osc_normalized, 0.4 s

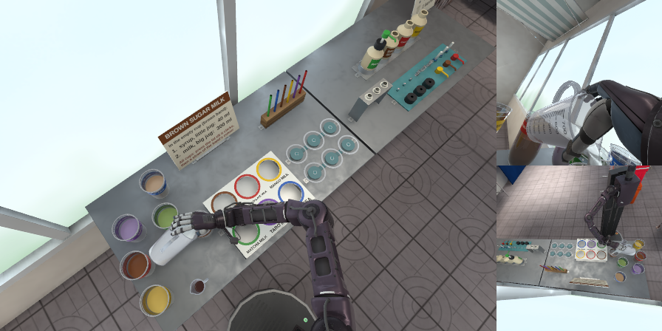R 552 -153 215, 43 74 -51, 53 25 81, 81, tips 4 -14 101, 20 86 105, 1 86 105, -15 84 102, -25 97 79. Base. Camera 308 -147 1186, 20 -32 -93, -82 -58 2

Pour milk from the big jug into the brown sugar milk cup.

[-0.004, -0.015, 0.007, 0.084, -0.018, 0.001, -0.78, 0.000, 0.000, 0.000, 0.000, 0.000, 0.000, 0.000, 0.000, 0.000, 0.000, 0.000, 0.000, 0.000, 0.000, 0.000, 0.000, 0.000, 0.000]
